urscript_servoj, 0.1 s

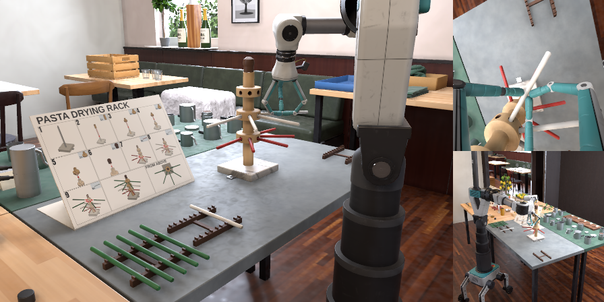R joints 105 111 -107 130 -109 91 93, 266 -486 177, 6 -20 -98, -27 94 -21, 9, tips 0 -16 166, 7 5 168, -6 5 168. Torso joints 368. Base. Camera 81 817 470, 26 -92 -29, -96 -27 -1
servoj([1.8401, 1.9408, -1.8649, 2.2721, -1.8995, 1.5851, 1.6305])
rq_move(242)
set_thumb([0.000, -0.016, 0.166])
set_index([0.007, 0.005, 0.168])
set_middle([-0.006, 0.005, 0.168])
set_torso([0.368])
set_base([0.000, 0.000, 0.0000])

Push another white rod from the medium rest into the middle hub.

servoj([1.8508, 1.9359, -1.8125, 2.3038, -1.8586, 1.6393, 1.6342])
rq_move(224)
set_thumb([0.000, -0.023, 0.166])
set_index([0.016, 0.009, 0.168])
set_middle([-0.014, 0.009, 0.168])
